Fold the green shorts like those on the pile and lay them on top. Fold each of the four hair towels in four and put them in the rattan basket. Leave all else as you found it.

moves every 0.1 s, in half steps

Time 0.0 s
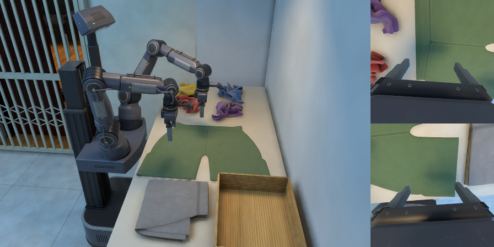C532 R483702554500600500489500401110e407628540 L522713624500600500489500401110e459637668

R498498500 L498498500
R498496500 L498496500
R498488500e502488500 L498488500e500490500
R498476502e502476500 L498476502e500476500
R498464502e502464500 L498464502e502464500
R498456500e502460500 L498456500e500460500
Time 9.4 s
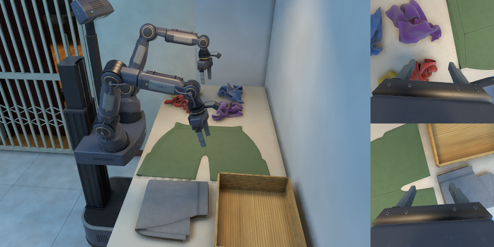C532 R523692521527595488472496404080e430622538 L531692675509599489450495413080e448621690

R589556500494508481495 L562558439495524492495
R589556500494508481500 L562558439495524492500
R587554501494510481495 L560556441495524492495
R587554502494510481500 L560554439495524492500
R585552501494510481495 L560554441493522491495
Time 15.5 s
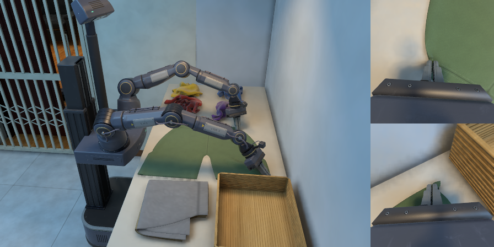C532 R594743524561571464449500414002e484678555 L573744627514594469409500460004e493667668

R486426502502478502500 L488456499506506497500
R480428504502478502500 L486456502506506497500
R476430505500480502500 L484458504506506497500
R470434505500480502500 L482460502506508497500
R464434504500480502500 L478462502506508497500
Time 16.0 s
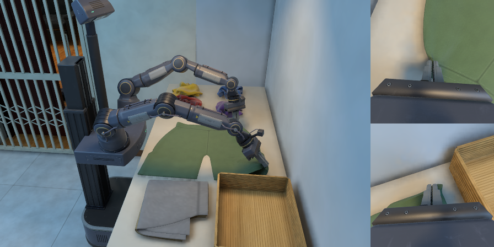C532 R590726525565572476466500406002e476660547 L570734627515595473406504465004e490659668

R460438504500480502500 L476462503506506495500
R454440507500480502500 L472462503506506495500
R448442506502480502500 L468464504506508497500
R444444506502480502500 L466466506506508497500
R440446507500478502500 L464468506506506497500
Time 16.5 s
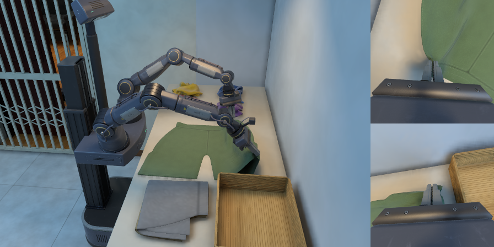C532 R578711526567573489483500401002e463645538 L564725627516596476405509471004e484648670

R435448509500478502500 L462468504506506495500
R431454510500480502500 L460472502506508495500
R427458510500480502500 L458474505506508495500
R424460508500480504500 L456474505506506497500
R420462509500480504500 L454476505506506497500
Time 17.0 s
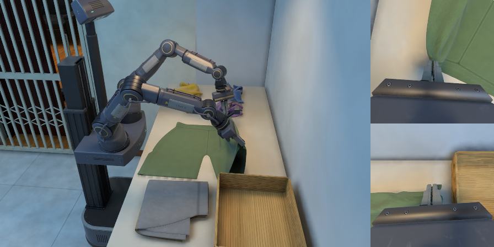C532 R560699528567574501502500400002e445633530 L553718628518596480404514477004e475638673

R418468509500480502500 L452480505506508495500
R415472511500480502500 L451482507506508495500
R413474512500480502500 L450482505504508496500
R411478510500480504500 L448486506504506498500
R415484509500480504500 L450490505504506498500
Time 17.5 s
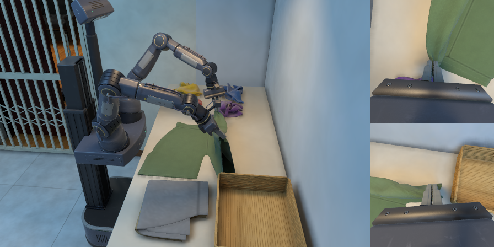C532 R539692531564576513519500402002e425626527 L541714629521596483403518484003e465629676

R445490508500486502500 L468494505504504498500
L488496503
hold
hold
R498498500
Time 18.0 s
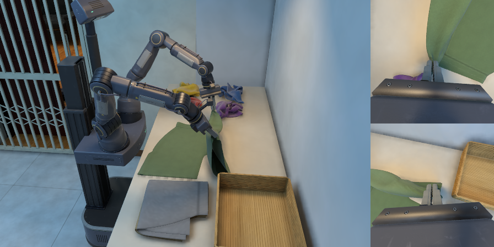C532 R532691532563576517525500403002e420624527 L538713630521596484403519486003e462627677

hold
hold
L498498502
hold
hold
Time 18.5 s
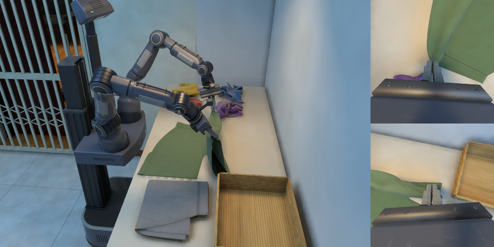C532 R532691532563576517525500403002e420624527 L537713630521596484403519486003e462627677

hold
hold
hold
hold
hold
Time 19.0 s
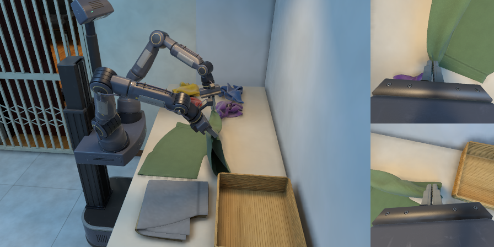C532 R532691532563576517525500403002e420624527 L537713630521596484403519486003e462627677

hold
hold
hold
L498498502
hold
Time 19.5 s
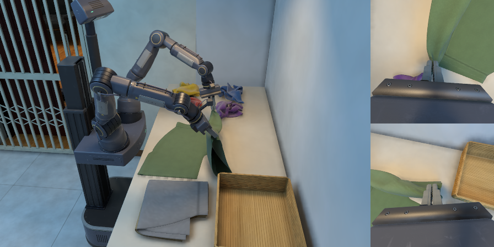C532 R532691532563576517525500403002e420624527 L537713630521596484403519486003e462627677

hold
hold
hold
hold
hold
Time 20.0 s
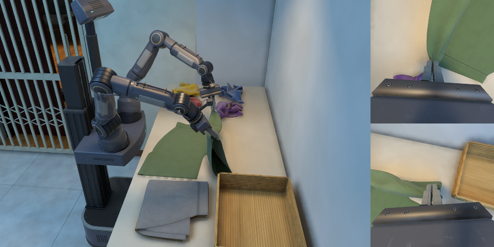C532 R532691532563576517525500403002e420624527 L537713630521596484403519486003e462627677

hold
hold
hold
hold
hold
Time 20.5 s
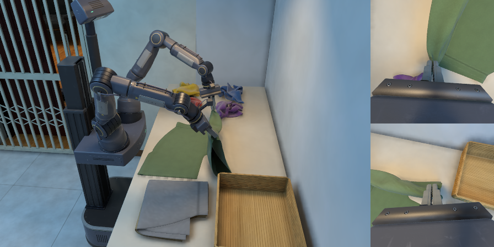C532 R532691532563576517525500403002e420624527 L537713630521596484403519486003e462627677

hold
hold
hold
hold
hold
hold
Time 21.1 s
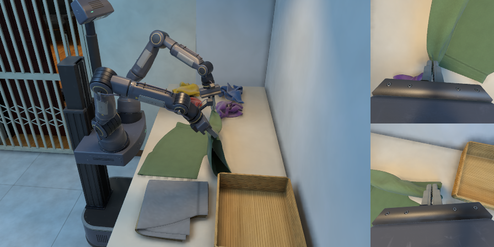C532 R532691532563576517525500403002e420624527 L537713630521596484403519486003e462627677

hold
R460496504498492500500 L478496502502504498500
R424494508498484502500 L456496505504506496500
R405492511500480502500 L444494506505508493500
R407498512500480502500 L447498508506508495500
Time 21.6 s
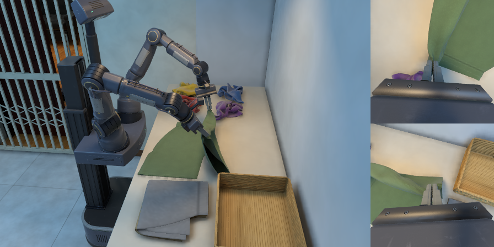C532 R520690533560577522534500406002e410621530 L531712631523596485403522490003e457624679

R411504512500480502500 L448502506504508496500
R409508512498478502500 L448504506504506496500
R409512512498478502500 L448504506504506496500
R411516512500480502500 L450508505504508496500
R413522512500480502500 L451512507506508495500
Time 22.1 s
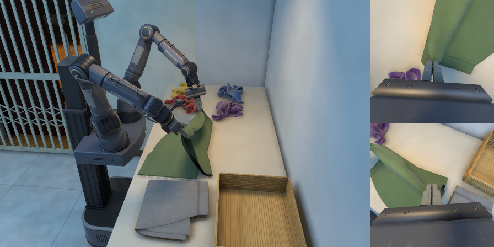C532 R497693536555578531550500413002e398615542 L518714632526596486404526497003e448619682

R415526509498478502500 L450514505506508495500
R417530509498478502500 L452516505504508496500
R420532509498478502500 L456518505503508494500
R425536510498480502500 L458520505503508494500
R426540508498480502500 L458522505504508496500
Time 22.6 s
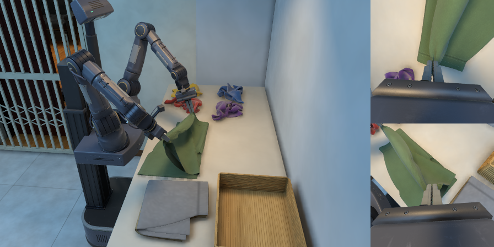C532 R476701538547578540565500424002e393613551 L506718633530595488405531505003e442617683

R432542507498480502500 L462524506504506496500
R436546507498478504500 L462528506506506495500
R442550506498478502500 L466528504503508494500
R444552506498480502500 L468530504503508494500
R450554505496480502500 L472532503503508494500
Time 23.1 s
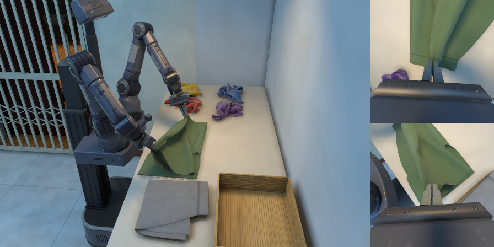C532 R461714540538579547578500437002e395614549 L497726634534593488407535512003e440616682

R454554505496480502500 L474534505503508494500
R460558504498480502500 L480534504503508494500
R466556504498480502500 L482532504504508496500
R480536502 L488520501
R492512501498496500500
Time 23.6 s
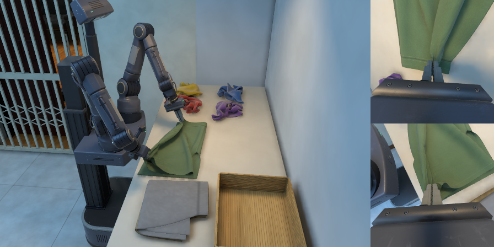C532 R452728541529581552587500450002e400616539 L493734634537592489410538519003e442616676

hold
hold
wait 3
L500500502
hold
hold
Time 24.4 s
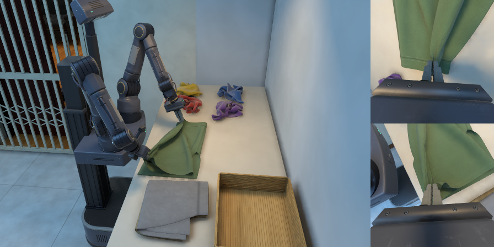C532 R452728541529581551587500450002e400616539 L493734635537592489410538519003e442616676

hold
hold
R490508497500496500500 L494504505501502494500
R481520494502492498500 L489510507501504488500
R477526490504490498500 L487512507500504486500
R477526490504490500500 L485512508501504488500
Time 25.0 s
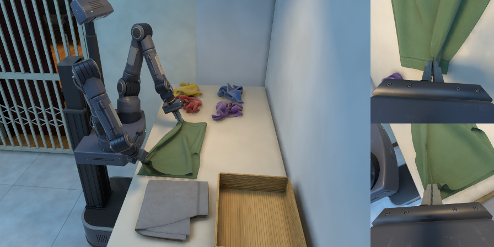C532 R449732540527579554589500455002e402618535 L491736635543589488413545521003e440615670

R477524490502492500500 L483514510503504490500
R477524492500492498500e505514469 L485514510501504490500
R481524494e501514472 L489514507499504492500e525508507
R484524498e502514478 L492514503
R486524498e506512481 L494514503
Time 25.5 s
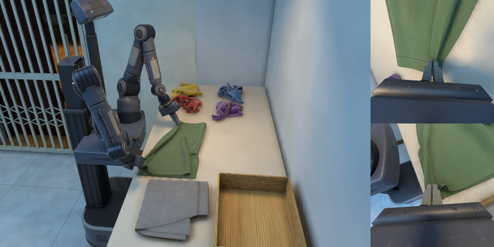C532 R445739539526578556591500459002e404621528 L487740636547587486416549524003e444616669

R488522497 L494514505
hold
R496504498
hold
hold
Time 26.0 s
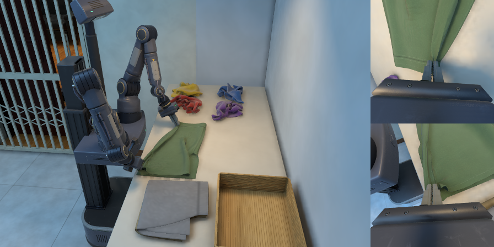C532 R444741539526578556591500459002e405623525 L487742636547587486416549524003e446617669

R498498504 L502500516
R497498510500500502523 L503500526500498498522
R495498511 L501500526
R492500505 L496498519
R490498497 L493496511
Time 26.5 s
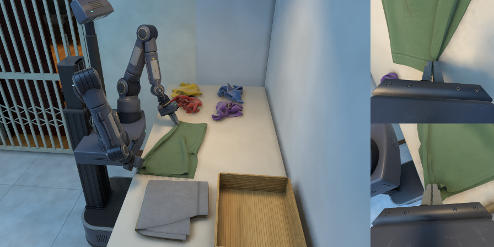C532 R443741542526578557591500458006e405623525 L486742640547587485416550524009e446617673

R487496495 L493496509
R488494499498498500500 L490496503
R488494499 L490494503
R485486492 L484484504
R482476486 L481472506
